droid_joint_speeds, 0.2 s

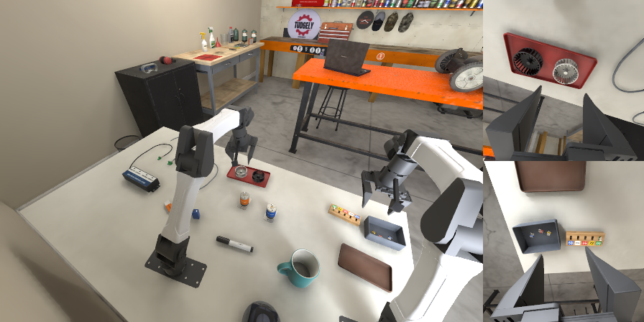R joints 0 26 71 83 89 3, 399 -297 127, -1 1 -100, 5 100 1, 75. L joints 8 39 57 67 91 9, 519 228 97, 28 -3 -96, -1 100 -3, 75. Camera -80 26 653, 71 23 -66, 31 -95 0

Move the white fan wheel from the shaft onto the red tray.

done
